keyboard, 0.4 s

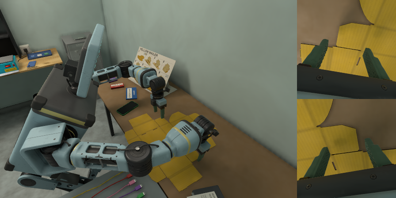R 211 746 558, -4 100 9, 50 10 -86, 70. L 47 721 840, 5 100 -7, 50 -8 -87, 70. Base. Camera 783, -2 59 81, 100 3 0

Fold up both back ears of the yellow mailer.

R> f12 L> d2 f30 s4
